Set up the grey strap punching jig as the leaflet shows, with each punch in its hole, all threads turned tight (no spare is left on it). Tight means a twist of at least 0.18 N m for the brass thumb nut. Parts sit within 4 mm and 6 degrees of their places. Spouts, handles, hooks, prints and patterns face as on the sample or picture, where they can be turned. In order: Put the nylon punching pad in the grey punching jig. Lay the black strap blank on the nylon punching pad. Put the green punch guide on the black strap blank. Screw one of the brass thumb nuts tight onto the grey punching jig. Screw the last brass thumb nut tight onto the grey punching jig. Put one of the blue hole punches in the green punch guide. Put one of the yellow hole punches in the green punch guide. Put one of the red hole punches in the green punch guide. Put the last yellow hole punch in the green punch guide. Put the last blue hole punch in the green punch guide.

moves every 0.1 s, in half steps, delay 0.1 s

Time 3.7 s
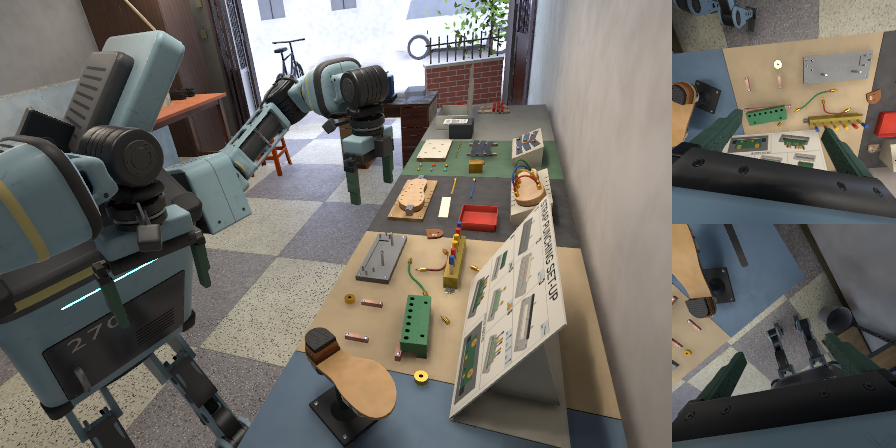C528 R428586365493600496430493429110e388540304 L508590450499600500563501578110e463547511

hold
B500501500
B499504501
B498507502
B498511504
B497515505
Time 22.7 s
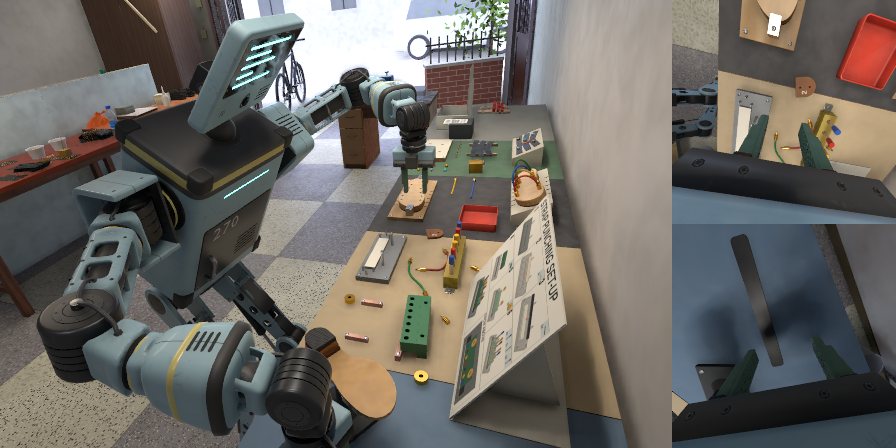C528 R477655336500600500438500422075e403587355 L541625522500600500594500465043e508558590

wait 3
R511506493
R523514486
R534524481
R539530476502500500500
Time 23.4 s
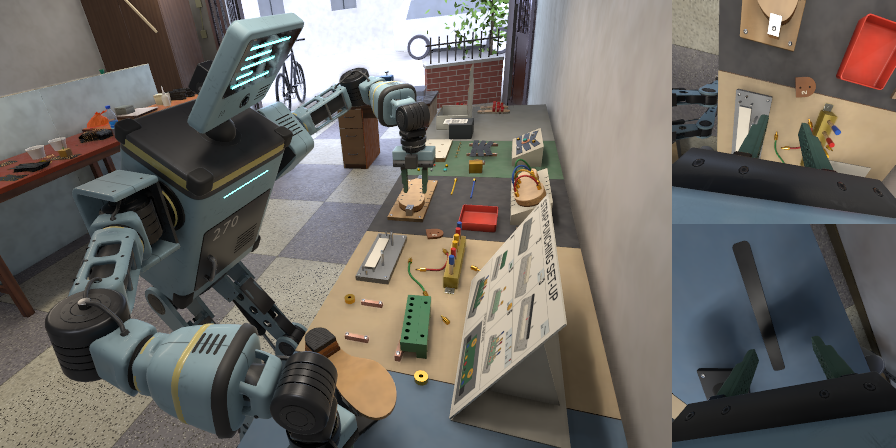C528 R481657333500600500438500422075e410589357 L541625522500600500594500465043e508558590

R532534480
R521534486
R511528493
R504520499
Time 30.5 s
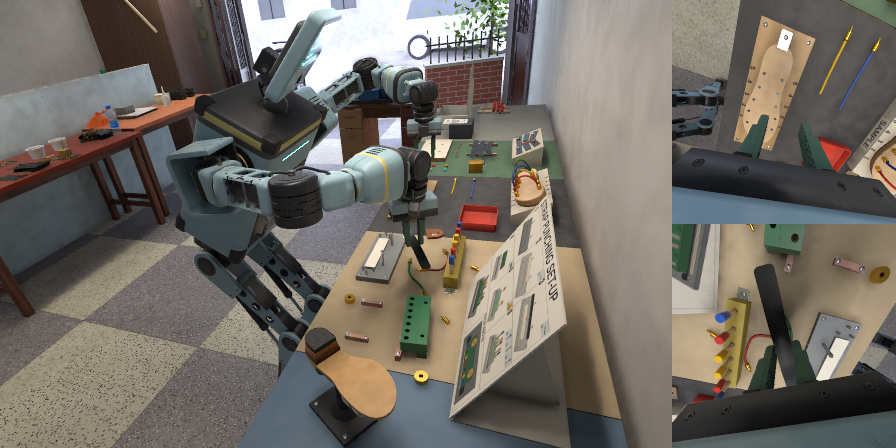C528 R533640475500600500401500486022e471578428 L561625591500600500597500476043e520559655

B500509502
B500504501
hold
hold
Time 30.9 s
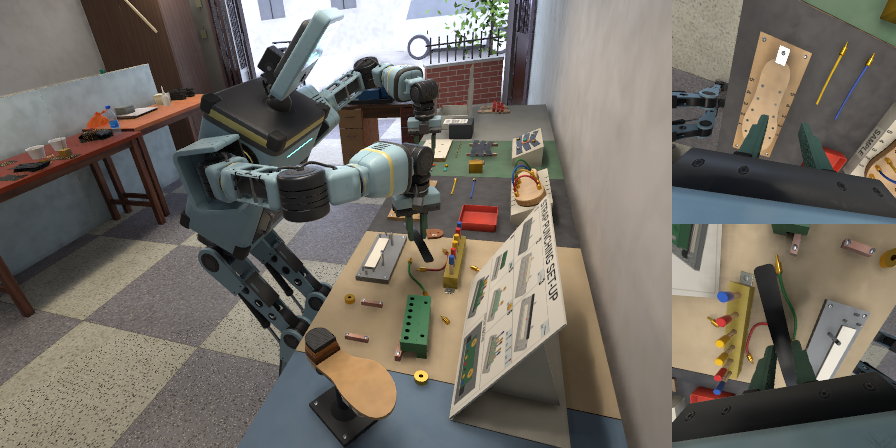C528 R535640480500600501401500485022e474578432 L562625597500600500597500477043e520559660

hold
hold
R498500502
R483498512500506500500
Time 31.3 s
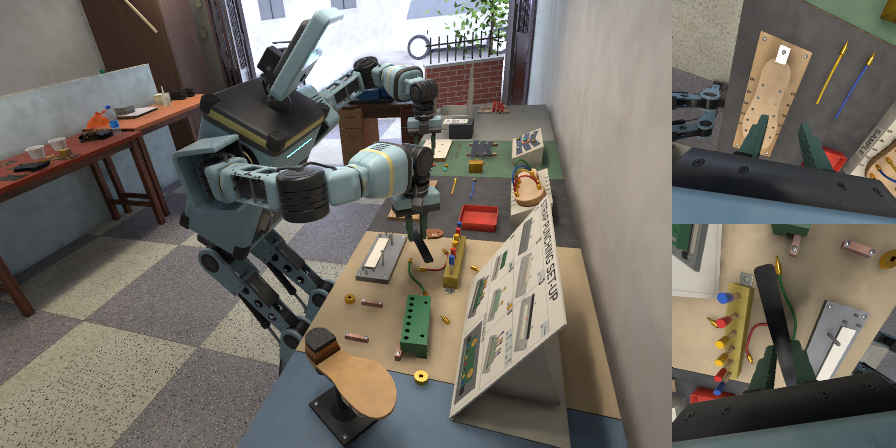C528 R535640480500600501401500485022e474578432 L562625596500600500597500477043e520559660

R467496526500514500500
R447494545500522500500
R431498559498530500500
R427508561498534500500
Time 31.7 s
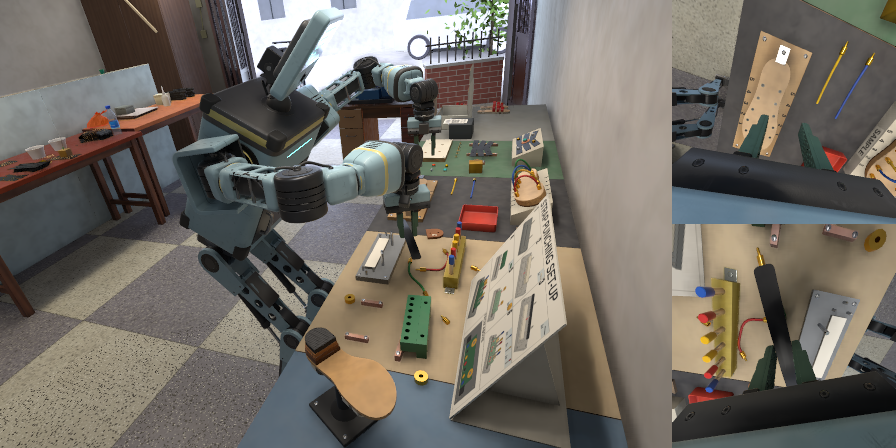C528 R528639486500600501400500495022e473577431 L562625596500600500597500477043e520559660

R432520555498534502500
R443538545500536502500e509510507
R458552535500534500500e511518509
R475552523500528500500e511522509
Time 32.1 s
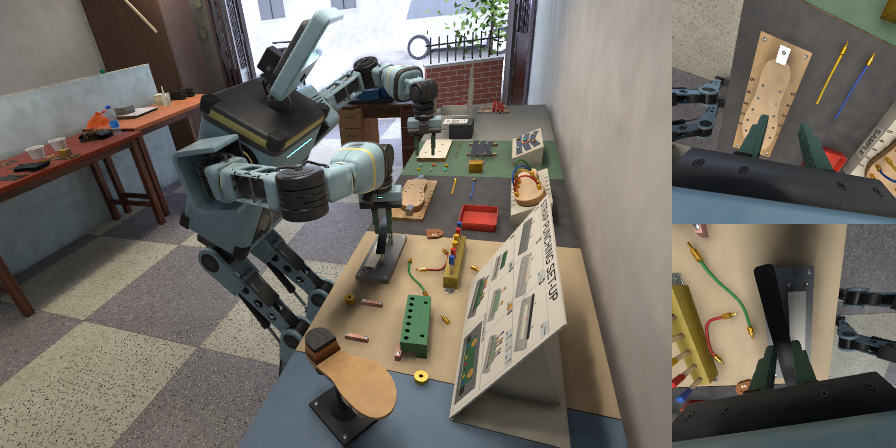C528 R513644498500600499402500521022e474577432 L562625596500600500597500477043e520559660

R489542511500518500500
R496524502500508502500
R500508500
hold
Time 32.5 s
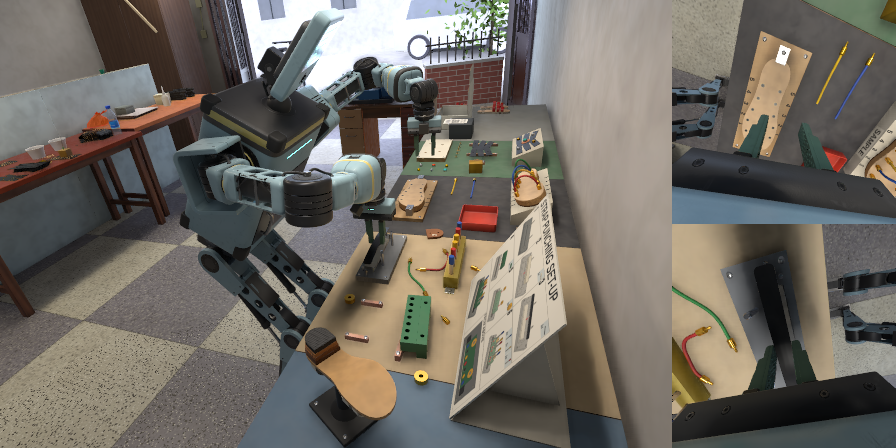C528 R509653501499600499406500535022e476582434 L562625596500600500597500477043e520559660

hold
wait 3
R498510500
R496520500502498500500
R496524498
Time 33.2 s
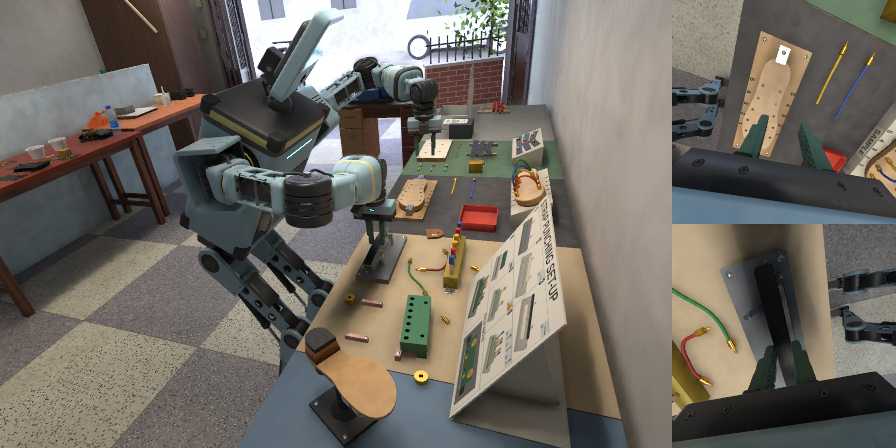C528 R509654501499600499406499535022e475583434 L562625596500600500597500477043e520559660

R498522498
R500522500
R502520500
R500512500
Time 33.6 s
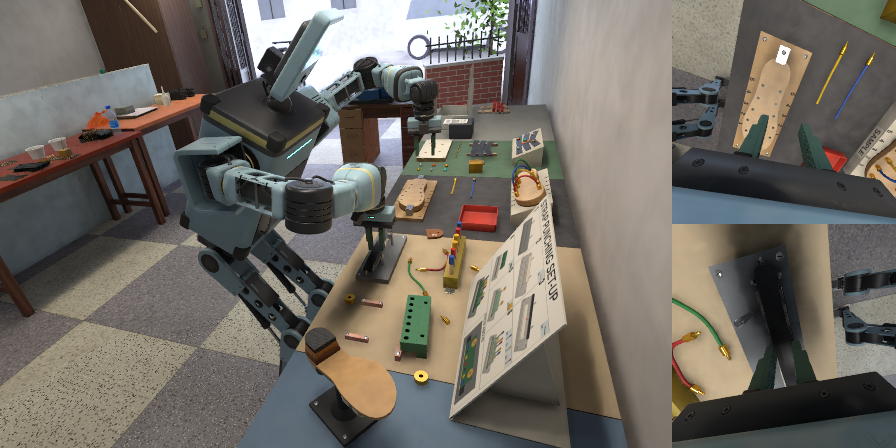C528 R509658501499600500406499534022e475585433 L562625596500600500597500477043e520559660

hold
hold
R500502500500500500512
hold
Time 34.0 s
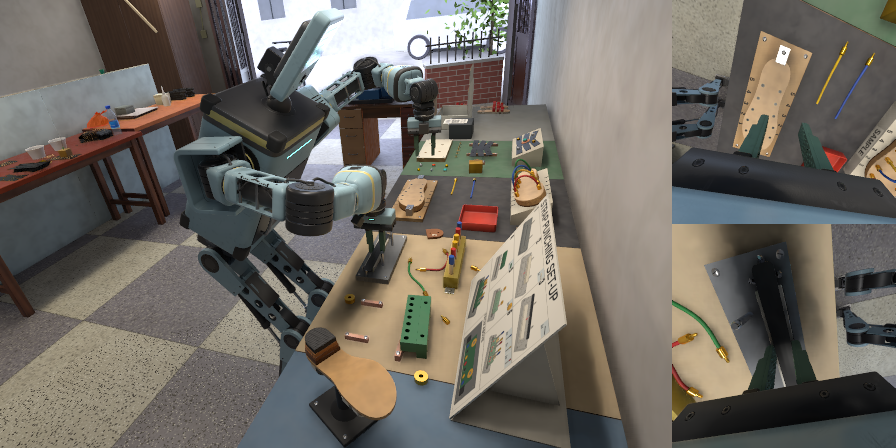C528 R509660501499600500406499534028e475586434 L562625596500600500597500477043e520559660

hold
hold
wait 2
R502480496500500500540
R502464486500500500540
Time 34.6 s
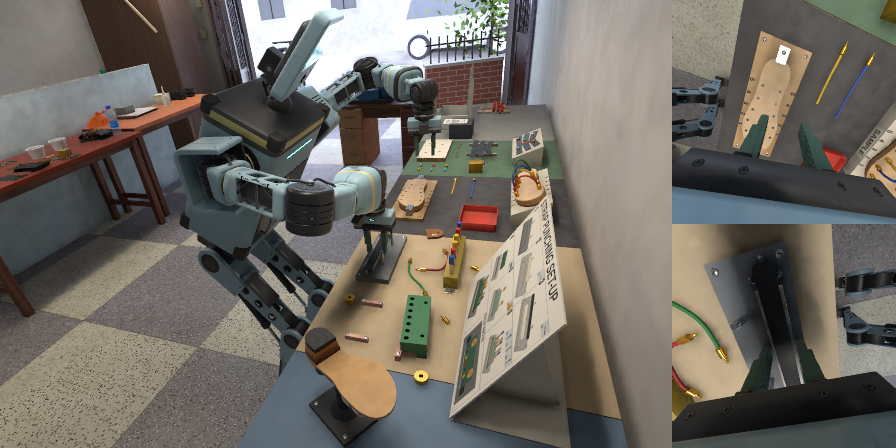C528 R509660501499600500406499534034e475586434 L562625596500600500597500477043e520559660

R509460457500498500533
R513462428500496500500
R518470411e449478458
R519478407500496498500e447482460
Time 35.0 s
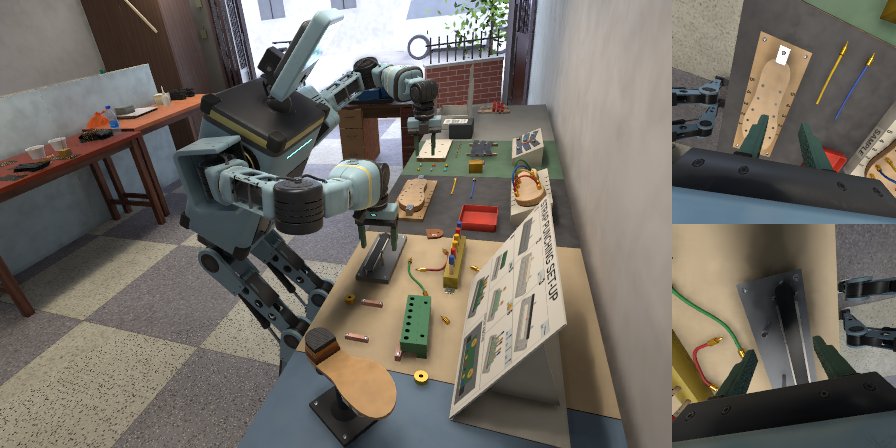C528 R510652491499600500406499533077e469582428 L562625597500600500597500477043e520559660

R521484403e450490466
R519488403500498500500
R521488403500496500500
R519492405
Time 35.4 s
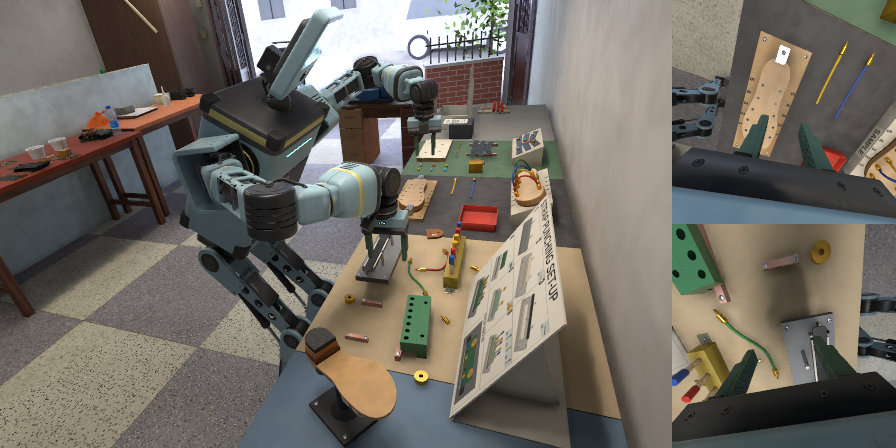C528 R515648470500600500405500531077e458579420 L562625596501600500597500477043e520558660

R521492403500498500500
R521494403500498500500
R521496403498496500500
R519500403498496498500e487498493
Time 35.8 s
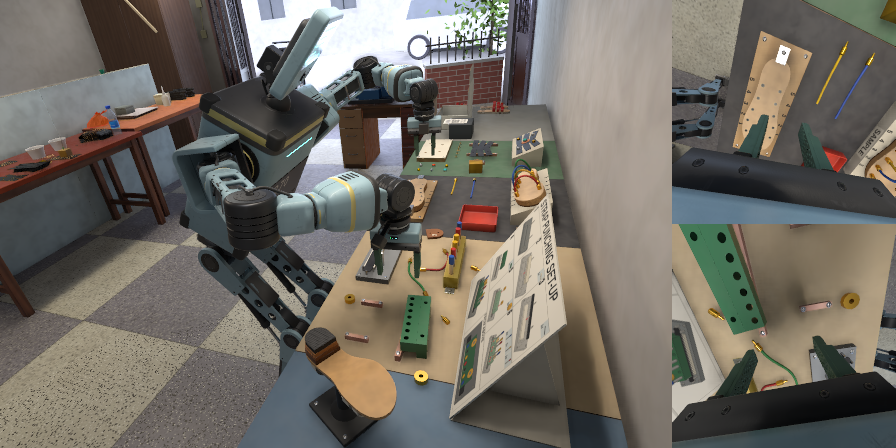C528 R519646449500600501404500529077e450580416 L562625596500600500597500477043e520559660

R519506405
R518510413500496498500
R513516438
R509520461
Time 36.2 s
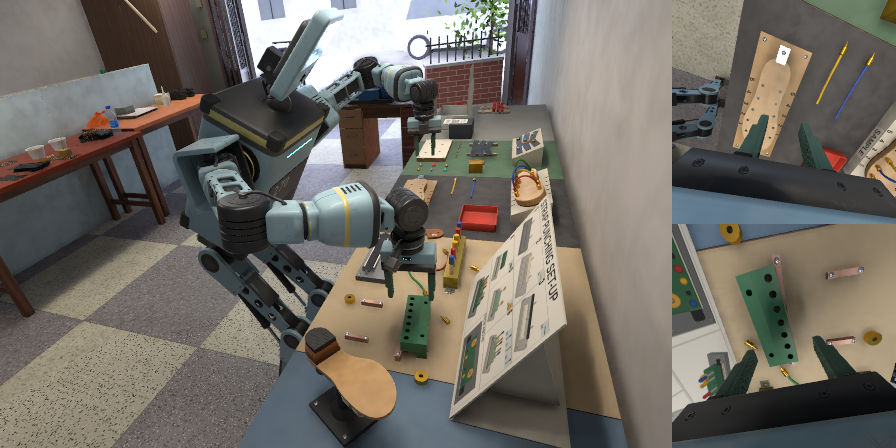C528 R523647428500600500403500526077e448581415 L562625596500600500597500477043e520559660

R504514483
hold
hold
hold
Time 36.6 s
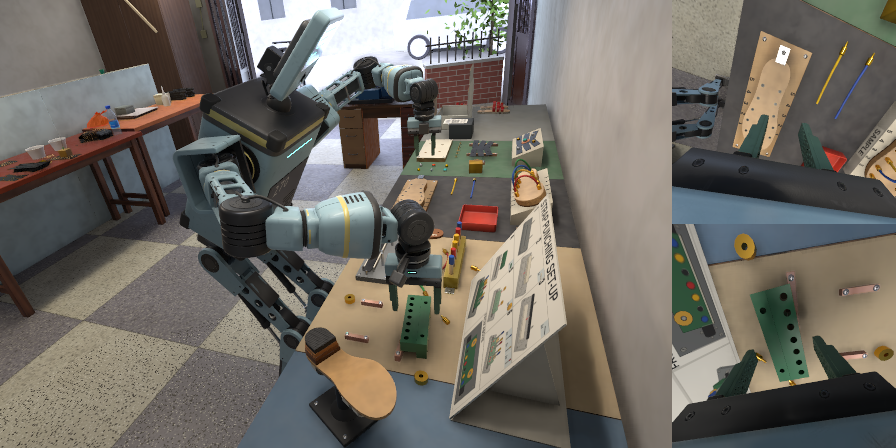C528 R524650423501600500403500525077e448583415 L562625596500600500597500477043e520559660

hold
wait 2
R500514500500498502500
R500528500500496502500
R502534500
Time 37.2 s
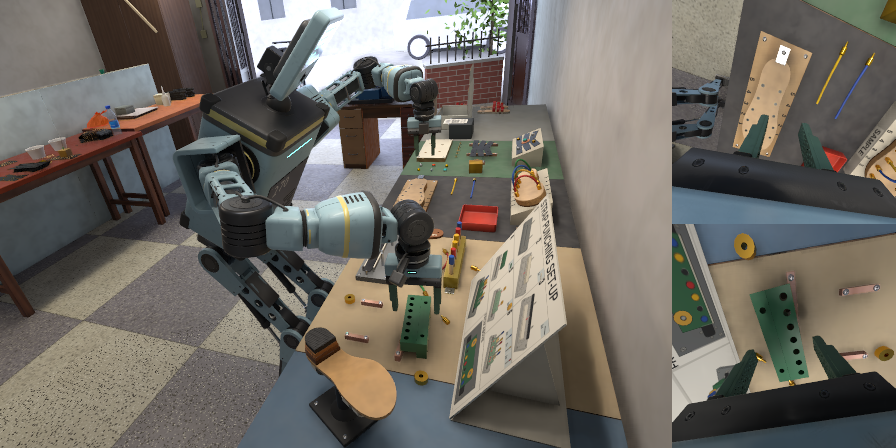C528 R524651423500600500403500525077e449583415 L562625596500600500597500477043e520559660

R502536500
R500532500
R498526500
R500516500
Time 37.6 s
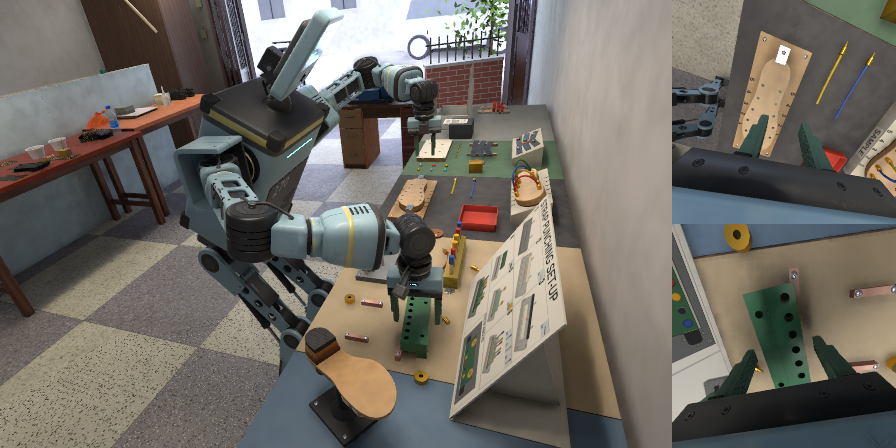C528 R525659423500600500403500524077e450586415 L562625596500600500597500477043e520559660

R500506500
hold
R500498500500500500470
hold
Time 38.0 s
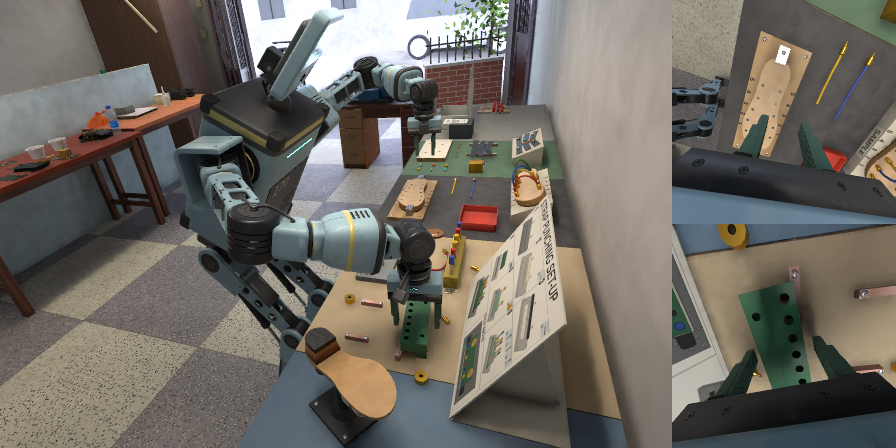C528 R524661423500600500403500524077e450587415 L562625596500600500597500477043e520559660

R500500500
hold
hold
hold
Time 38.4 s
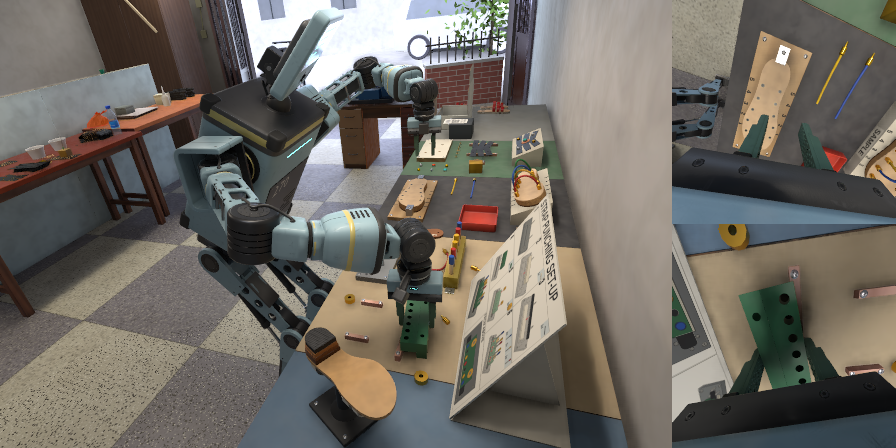C528 R525661423500600500403500524054e450587415 L562625596500600500597500477043e520559660

R500500500500500500492
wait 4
R500480500
R498460504
R497436527500502498500e494468497
R492424551500504498500e492462497
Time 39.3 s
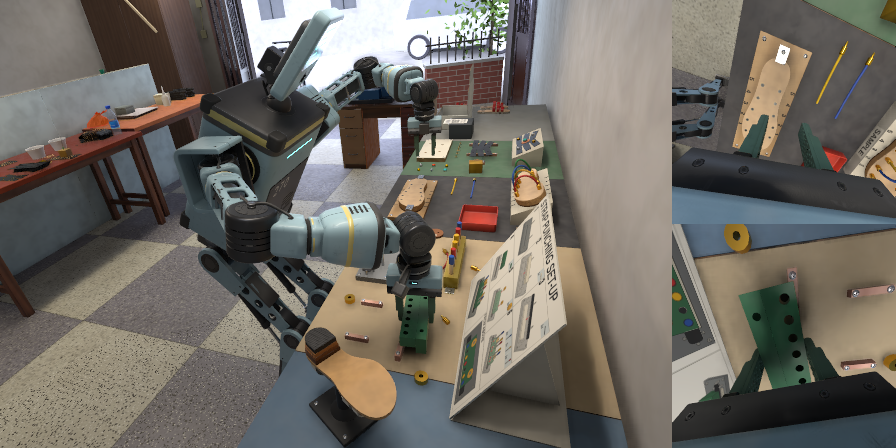C528 R524656424499600500403499524053e449586415 L562625596500600500597500477043e520559660

R489434574498504498500e498470500
R487456590498504500500e504478503
R486472598500504500500e515482508
R486478598
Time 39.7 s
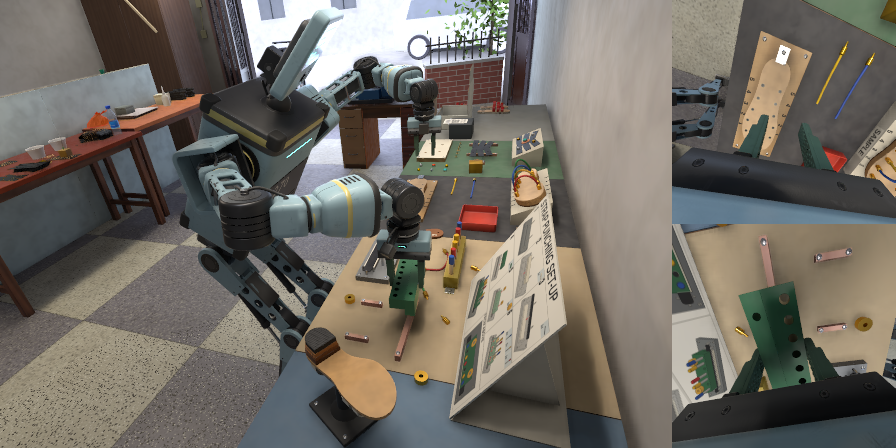C528 R521644444500600499404500528053e450578416 L562625596500600500597500477043e520559660

R486482598500504500500
R484488599500504500500
R484490601
R484492601500502500500e544490527
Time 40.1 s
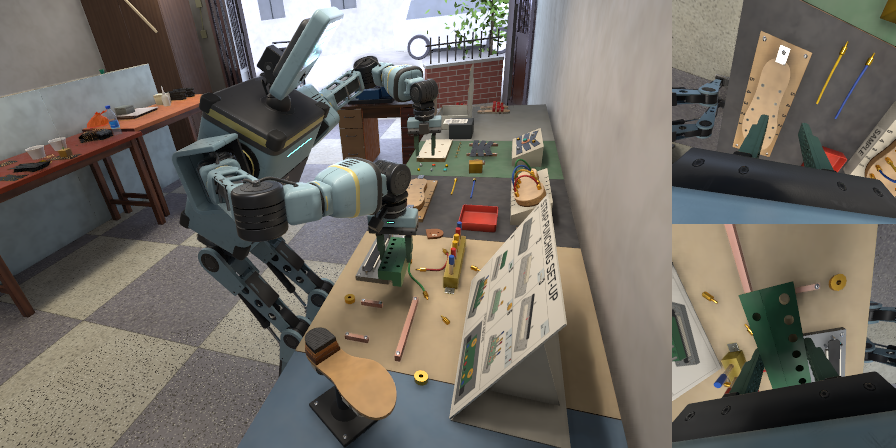C528 R518641463500600499405501530053e455577418 L562625596500600500597500477043e521558660

R486492600500504500500e546486531
R486492598500504500500e551488538
R486492598e551492540
R483498593502504500500e549498542
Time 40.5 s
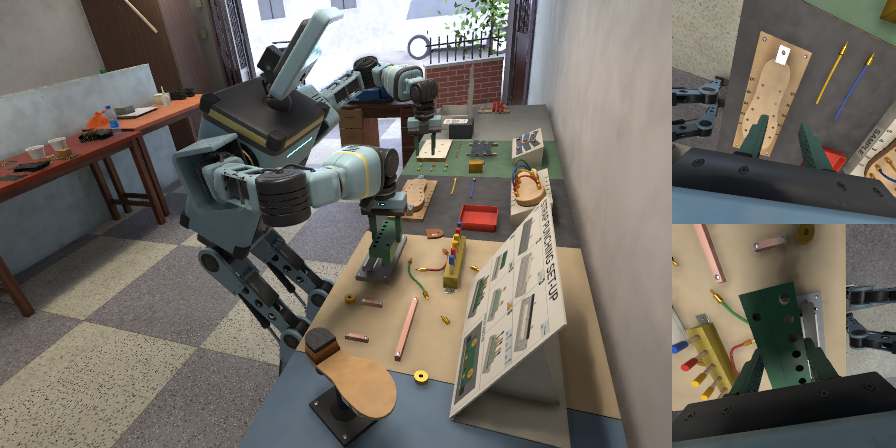C528 R515640485500600498405501532053e465575425 L562625596500600500597500477043e520559660

R486500570e536496534
R492500547e525496525
R497500523500500498500e514500514
R499500506e505500505
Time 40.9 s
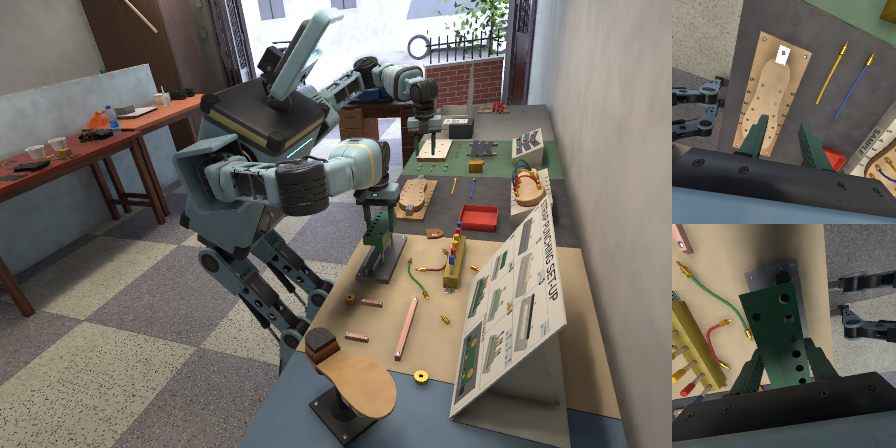C528 R512641499501600499406501534053e474575433 L562625596500600500597500477043e520559660

R500496500500500500500e500498500
Re500494502
hold
hold
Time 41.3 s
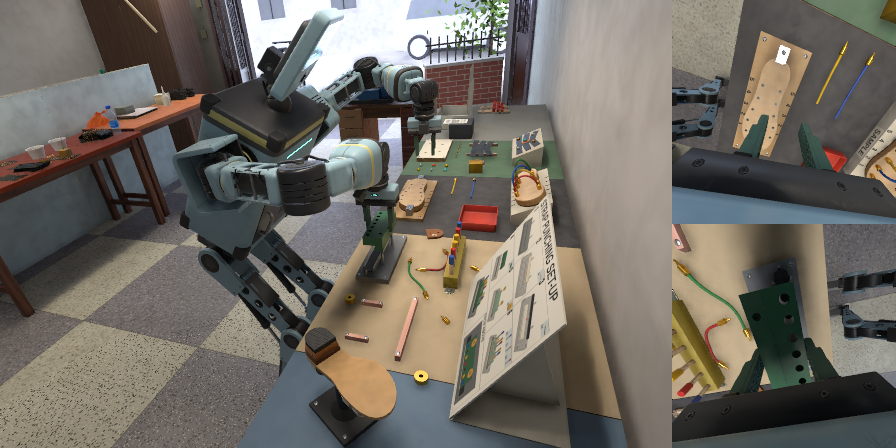C528 R512641499501600499406501534053e474575433 L562625596500600500597500477043e520559660

hold
hold
R500504500
R500514498502502502500
R500518498
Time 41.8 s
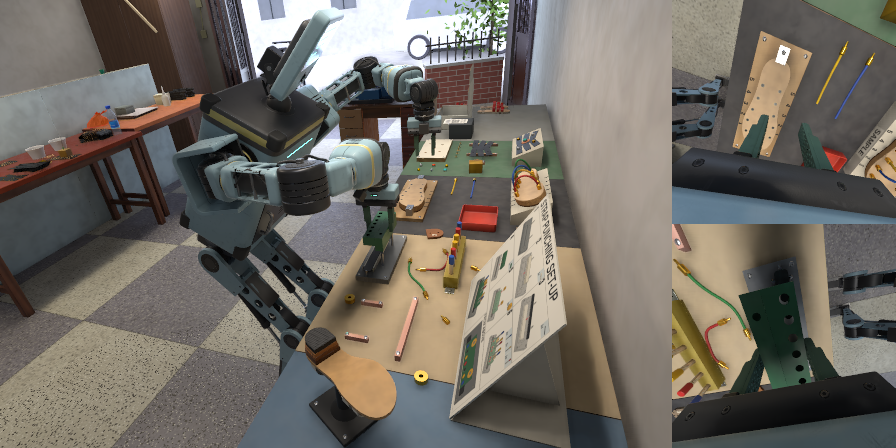C528 R512642499501600499406501534053e474575433 L562625596500600500597500477043e520559660

R500516500
R500514500
R500510500
R500506500
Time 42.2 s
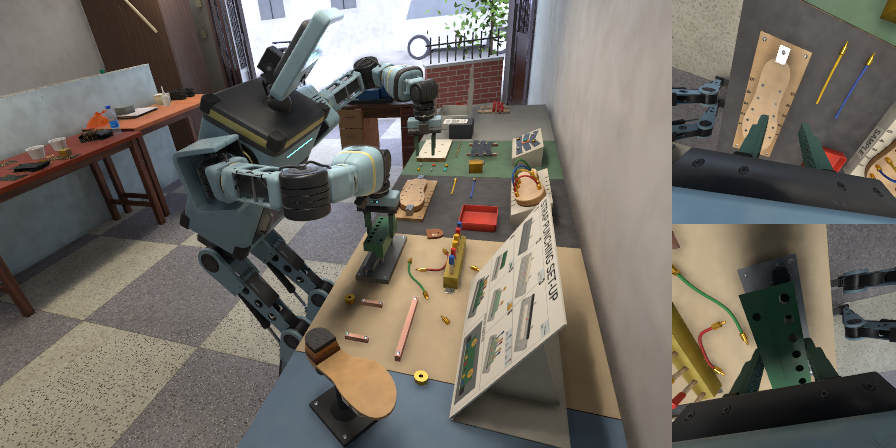C528 R512646499500600500406500535053e475578433 L562625596500600500597500477043e520559660

hold
hold
hold
R500500498
R500496498
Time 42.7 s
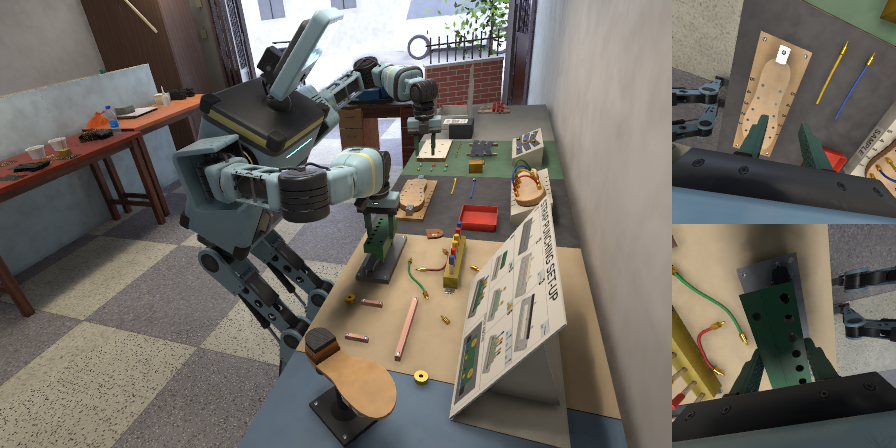C528 R512647499500600501406500535053e474578433 L562625596500600500597500477043e520559660

R500498502
R503500506
R502500502
R504496500
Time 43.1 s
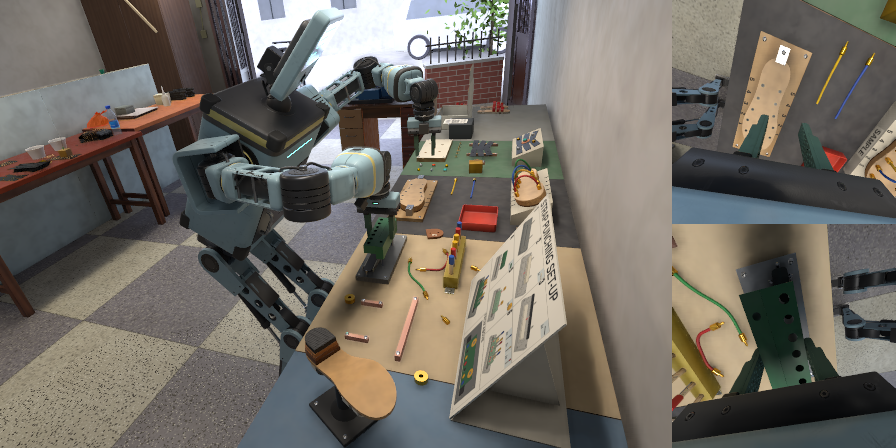C528 R512648499499600499406499535053e475578434 L562625596500600500597500477043e520559660

R500494500
R496494502
R498496500
R502498500
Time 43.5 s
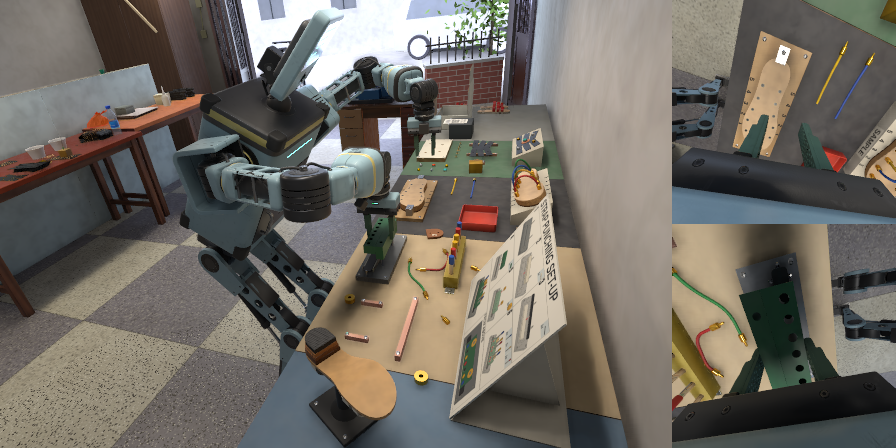C528 R512647499500600500406500535053e475578433 L562625596500600500597500477043e520559660

hold
hold
hold
R500508500
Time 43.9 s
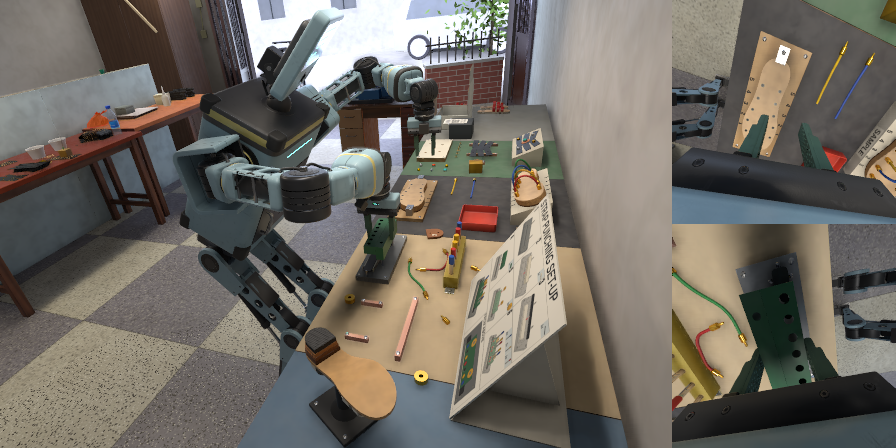C528 R512648499499600500406500535053e475578433 L562625596500600500597500477043e520559660

R500522500
R500530500
R500530500
R502524500
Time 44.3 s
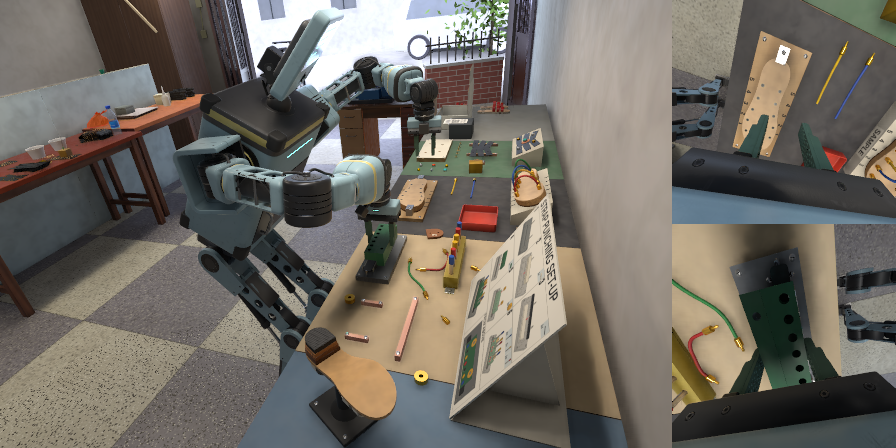C528 R512654499500600500406500535053e475582434 L562625596500600500597500477043e520559660

R502514500
R500504500
hold
hold
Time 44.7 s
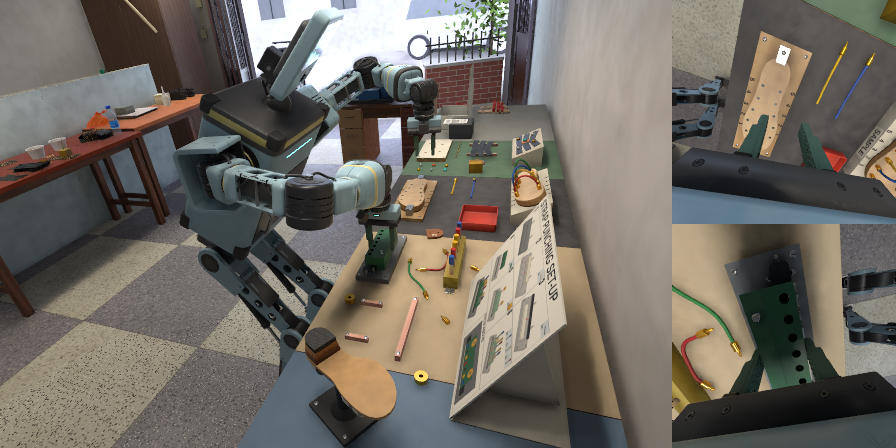C528 R512656499499600499406500535053e476583434 L562625596500600500597500477043e520559660

R500504500502500500512
hold
hold
hold
hold
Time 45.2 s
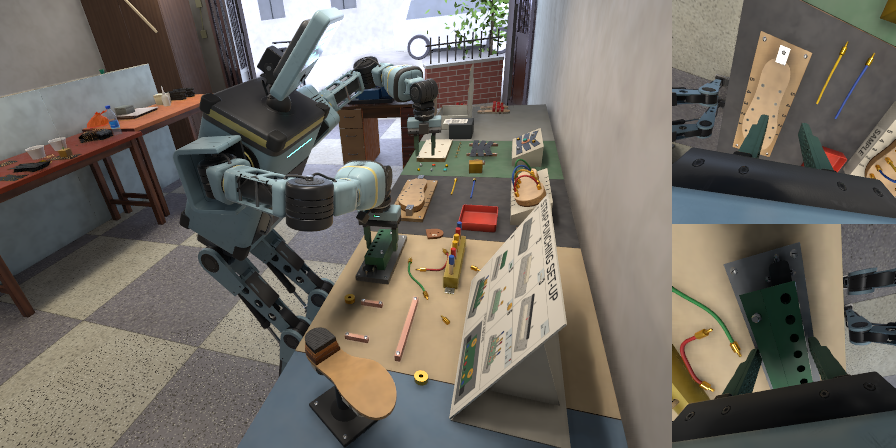C528 R512657499499600499406500535065e476584434 L562625596500600500597500477043e520559660

hold
R500478500
R500458500500498500480
R495452493500486500500e491470493
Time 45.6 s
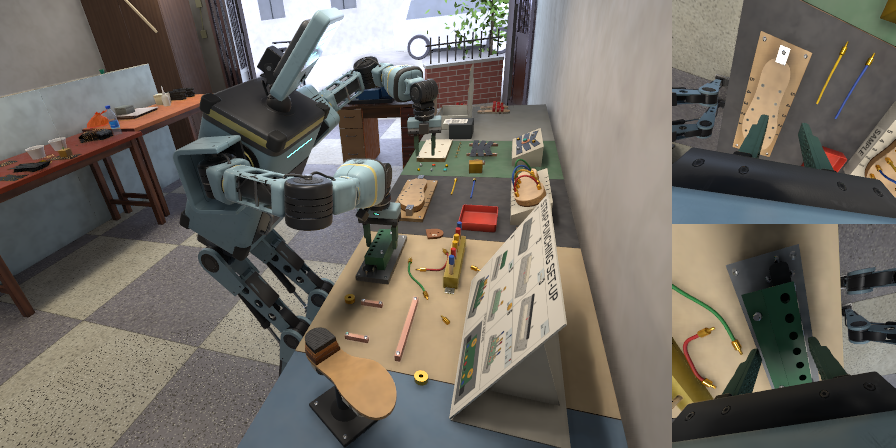C528 R512652499500600500406500534057e475581433 L562625596500600500597500477043e520559660

R490460485500472500500e482468484
R487470475500466500500e475482477
R484480466500464500500e468490472
R477490460500464500500
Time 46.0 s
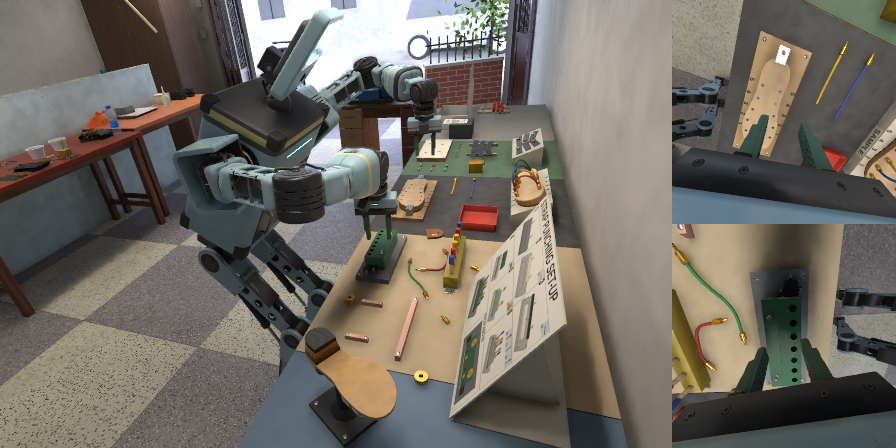C528 R510646495500600500401500514045e472577431 L562625596500600500597500477043e520559660

R477490456500464500500
R474496455500462500500
R474498451498462500500
R474500451498464500500
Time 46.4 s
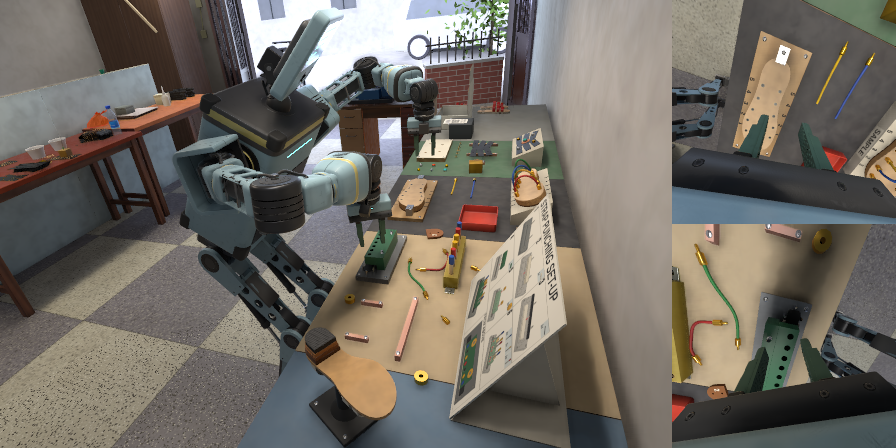C528 R505644485500600500401500485045e463577423 L562625596500600500597500477043e520559660

R472500451500464500500
R472502449500464500500e444500470
R472504449500464500500e445500474
R474506451498464500500e445504474
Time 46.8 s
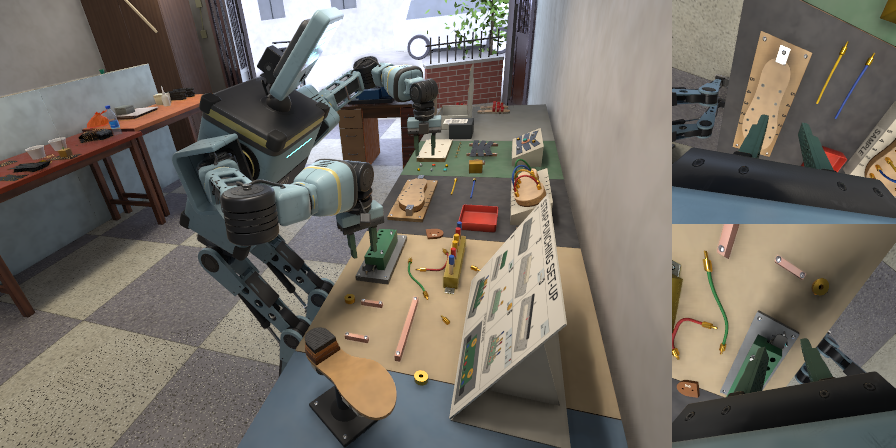C528 R498644473501600501410501456045e447578415 L562625596500600500597500477043e520559660

R474508453498464502500e449504480
R476510453500462502500
R477514456500462500500
R477518458498464500500
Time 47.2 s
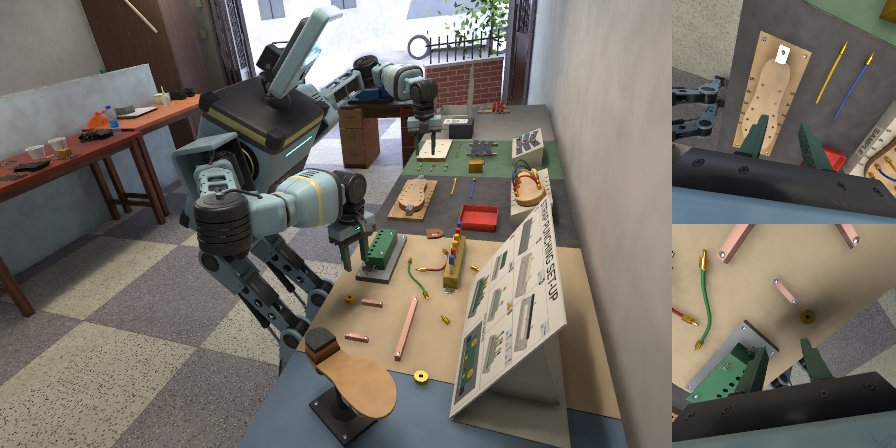C528 R492647462500600501426500432045e436579411 L562625596500600500597500477043e521558660

R481518462498464500500
R484524468500462500500
R485530474500464500500
R490534481498468500500
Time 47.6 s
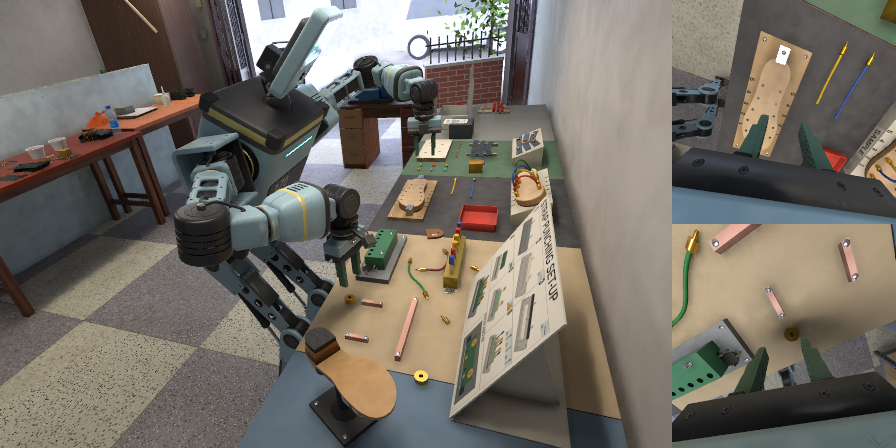C528 R488652455500600501448500415045e428582409 L562625596500600500597500477043e521558660

R495532489500472500500
R498520496500484500500
hold
R500500500
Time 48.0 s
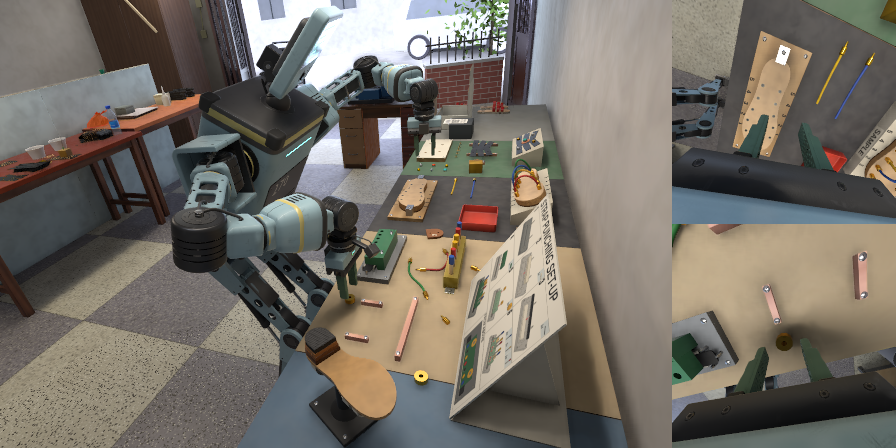C528 R488657454500600500460500408045e427584409 L562625596500600500597500477043e521558660

hold
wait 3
R500516500
R498532500
R498538500
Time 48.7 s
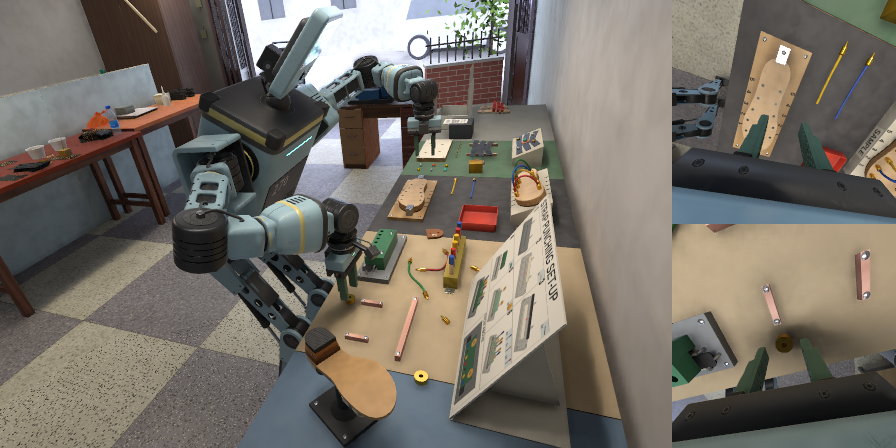C528 R487660454500600500460500409045e428585409 L562625596500600500597500477043e521558660

R500532500
R500518500
hold
hold
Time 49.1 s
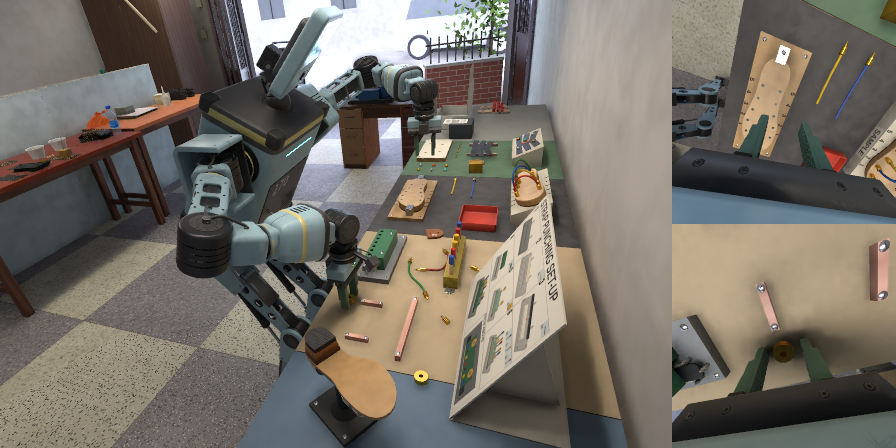C528 R487665454500600500460500409045e428587409 L562625596500600500597500477043e521558660

R500500502500500498476
hold
R500500500
hold
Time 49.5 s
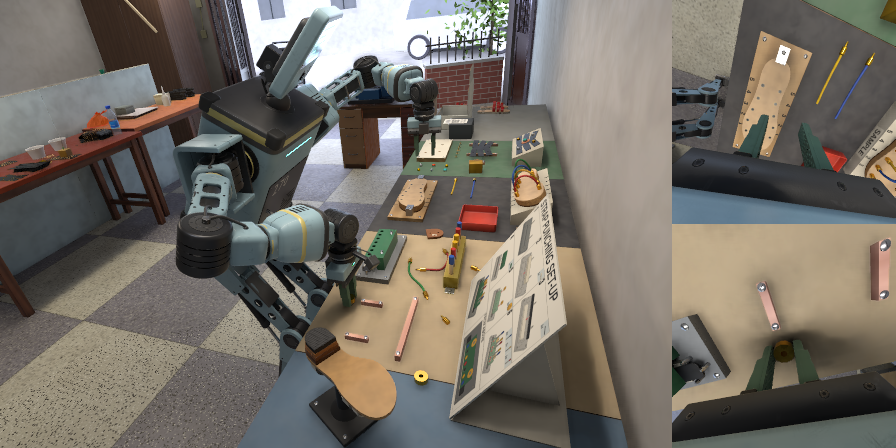C528 R487665454501600500460500409026e428587409 L562625596500600500597500477043e521558660

hold
R500498500500500500494
hold
R500500500
hold
R500496500500498500500
R502478504500492500500
R505458509500484500500
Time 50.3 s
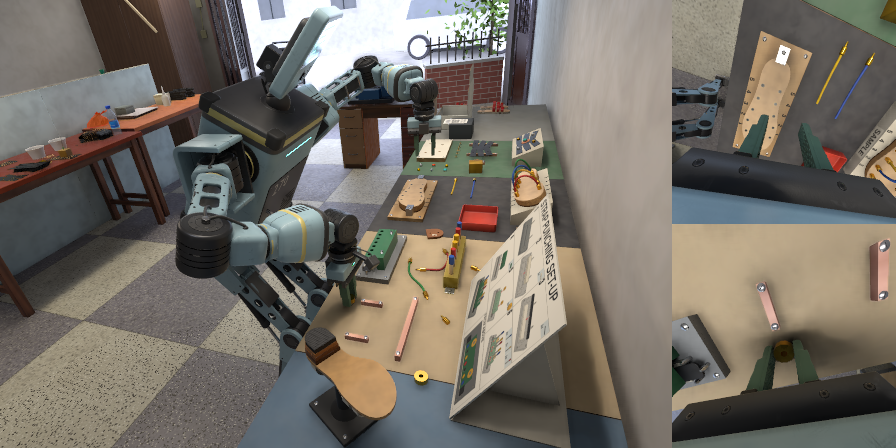C528 R487664454501600500460500408026e428587409 L562625596500600500597500477043e521558660

R513448523498474500500
R521446540500466502500
R531452553500464502500e558476513
R535460560500462500500e569474520
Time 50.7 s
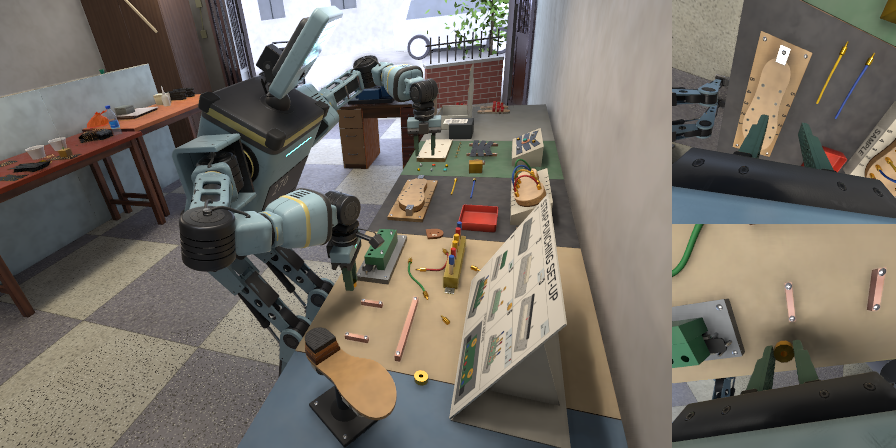C528 R491652460500600500481500402026e436582411 L562625596500600500597500477043e521558660

R538466566500462500500e573478523
R541470570500464500500e576482529
R545472573500462500500e581484539
R546474577502462500500e580484545
